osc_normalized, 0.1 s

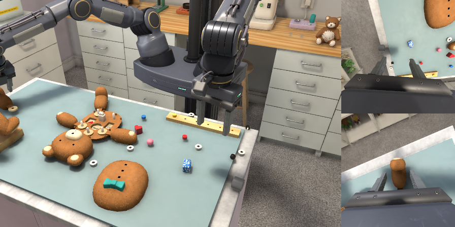R 640 -457 74, -6 -37 -93, -99 17 -1, 64. L 557 360 184, 0 0 -100, -11 -99 0, 63. Base. Camera 1127 583 625, -71 -43 -56, -52 85 0

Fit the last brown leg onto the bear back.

[0.001, -0.001, -0.082, 0.000, 0.000, 0.000, -0.16, 0.000, 0.000, 0.000, 0.000, 0.000, 0.000, -0.15, 0.000, 0.000, 0.000]
